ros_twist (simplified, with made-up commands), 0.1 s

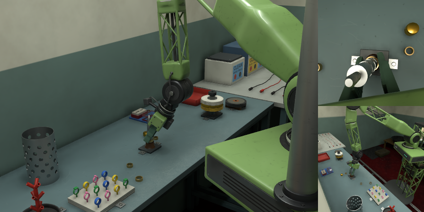R 750 78 836, 38 33 -87, 66 -75 0, 27. Camera -452 685 1483, 82 -45 -35, -49 -87 -2

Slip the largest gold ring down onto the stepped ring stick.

twist: {linear: {x: 0.000, y: 0.001, z: 0.000}, angular: {x: 0.00, y: 0.00, z: 0.00}}
gripper: {position: 0.043}
